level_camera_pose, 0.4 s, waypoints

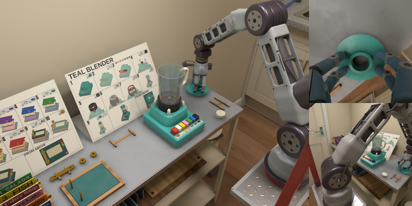R 244 894 1237, 0 100 0, 4 0 100, 60, tips 19 -38 147, 18 38 146, -18 38 147, -18 -37 146. Base. Camera 924, 2 63 77, 100 -2 0
R561724559500600500504500600060t500500500i500500500m500500500r500500500 B500500500

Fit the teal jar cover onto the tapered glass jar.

R561723559500600500504500600035t500514500i500486500m500486500r500514500
